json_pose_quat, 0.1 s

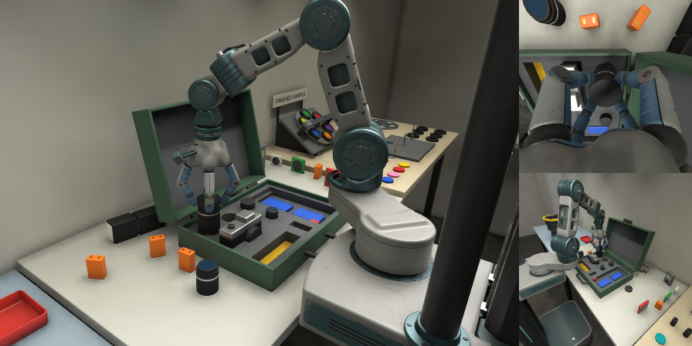R 502 35 132, 0 0 -100, 70 -71 0, 51, tips 0 -35 157, 35 0 157, 0 35 157, -35 0 157. Base. Camera -92 680 563, 53 -76 -38, -81 -58 4
{"arm": {"position": [0.502, 0.035, 0.132], "rotation": [0.002, -0.926, -0.378, 0.001], "gripper": 0.051, "thumb": [0.000, -0.035, 0.157], "index": [0.035, 0.000, 0.157], "middle": [0.000, 0.035, 0.157], "ring": [-0.035, 0.000, 0.157]}, "base": [0.000, 0.000, 0.000]}

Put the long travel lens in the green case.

{"arm": {"position": [0.502, 0.035, 0.128], "gripper": 0.037, "thumb": [0.000, -0.025, 0.153], "index": [0.017, 0.000, 0.150], "middle": [0.000, 0.017, 0.151], "ring": [-0.017, 0.000, 0.150]}}
